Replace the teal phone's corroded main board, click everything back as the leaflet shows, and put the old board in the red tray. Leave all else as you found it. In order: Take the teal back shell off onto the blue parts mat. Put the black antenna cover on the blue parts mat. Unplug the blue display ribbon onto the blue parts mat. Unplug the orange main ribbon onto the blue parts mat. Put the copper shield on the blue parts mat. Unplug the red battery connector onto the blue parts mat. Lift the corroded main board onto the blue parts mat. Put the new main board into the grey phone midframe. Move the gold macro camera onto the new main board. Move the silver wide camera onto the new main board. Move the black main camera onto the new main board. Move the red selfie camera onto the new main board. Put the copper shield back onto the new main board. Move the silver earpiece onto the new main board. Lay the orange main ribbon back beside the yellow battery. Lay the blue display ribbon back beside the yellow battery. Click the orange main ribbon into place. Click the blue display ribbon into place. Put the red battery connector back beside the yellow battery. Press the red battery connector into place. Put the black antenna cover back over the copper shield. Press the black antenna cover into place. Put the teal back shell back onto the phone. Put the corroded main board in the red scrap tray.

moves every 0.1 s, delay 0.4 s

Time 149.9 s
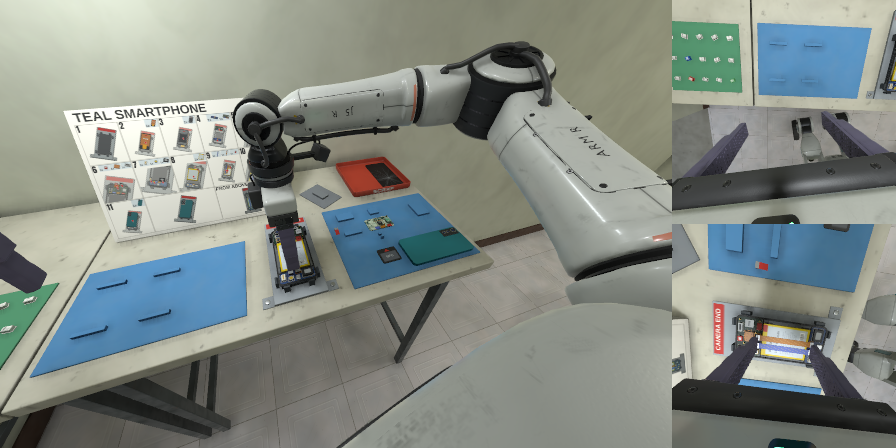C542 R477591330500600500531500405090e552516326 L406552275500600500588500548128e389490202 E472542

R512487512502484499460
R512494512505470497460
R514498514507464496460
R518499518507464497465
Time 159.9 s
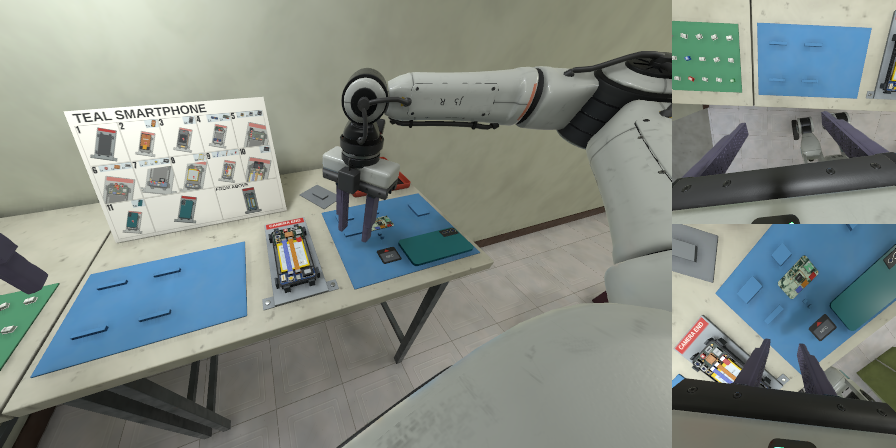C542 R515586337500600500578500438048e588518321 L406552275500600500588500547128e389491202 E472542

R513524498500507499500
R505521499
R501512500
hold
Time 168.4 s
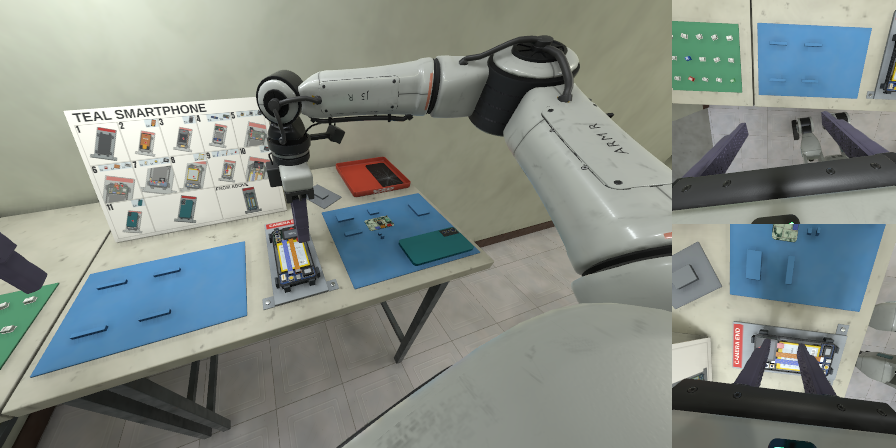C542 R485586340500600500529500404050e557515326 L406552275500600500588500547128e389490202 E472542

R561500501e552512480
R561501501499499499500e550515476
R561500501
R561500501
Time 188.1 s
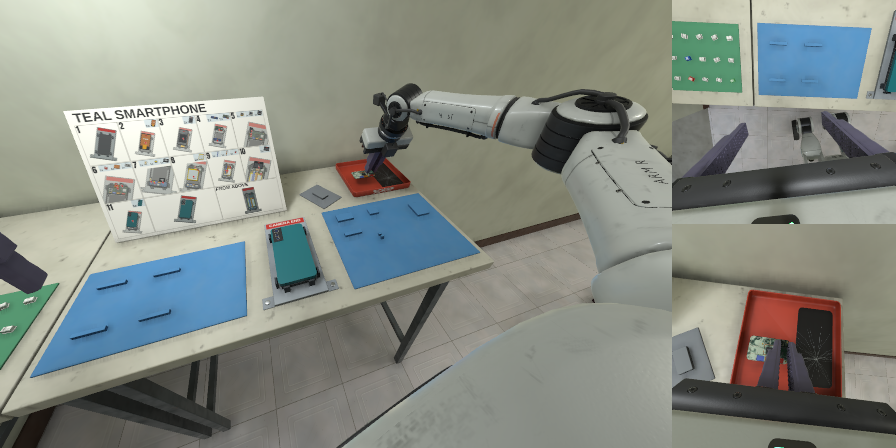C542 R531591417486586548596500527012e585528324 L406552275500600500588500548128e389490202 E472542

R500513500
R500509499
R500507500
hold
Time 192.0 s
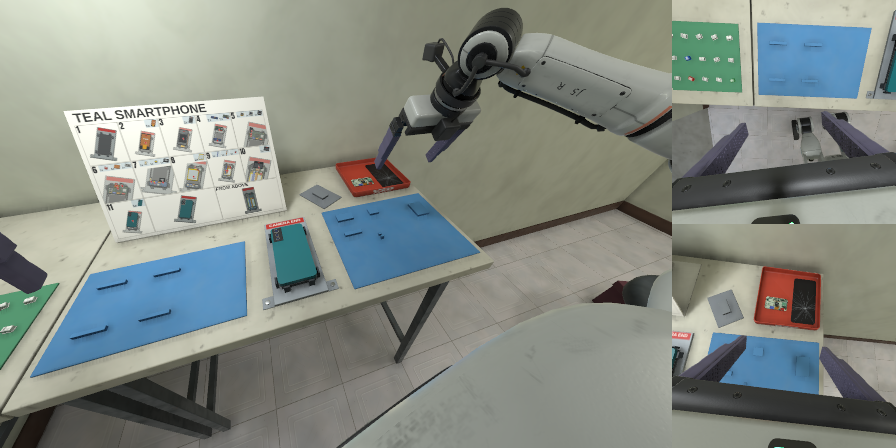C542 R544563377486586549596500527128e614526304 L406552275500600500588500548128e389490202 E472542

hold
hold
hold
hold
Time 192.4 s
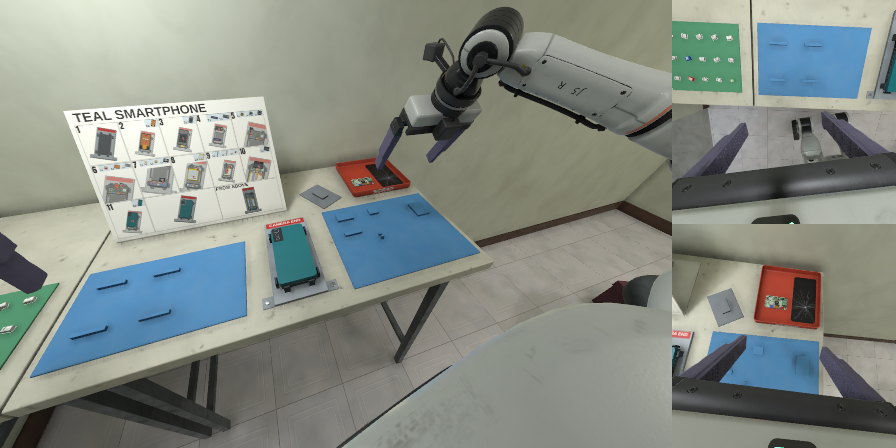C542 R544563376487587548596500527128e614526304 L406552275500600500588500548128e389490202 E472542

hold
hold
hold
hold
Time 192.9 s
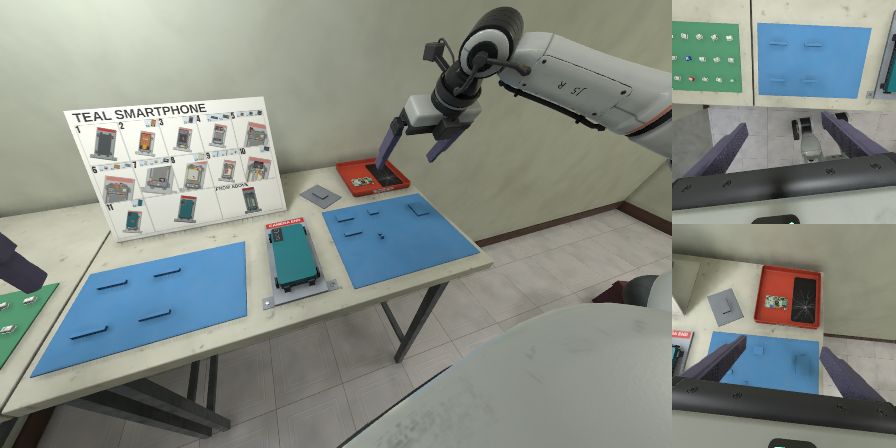C542 R544563376487587548596500527128e614526304 L406552275500600500588500547128e389490202 E472542

done
